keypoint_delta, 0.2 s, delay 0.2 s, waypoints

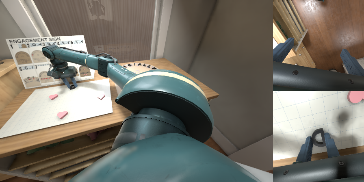R -414 353 473, 1 100 0, -96 1 -29, 29. L -386 60 -143, 0 100 0, -31 0 -95, 110. Base. Head -72 40. Camera 1196, 0 64 76, 100 0 0

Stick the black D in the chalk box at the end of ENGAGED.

R501498501473500490526500505 L500500500 B500501500 E502500
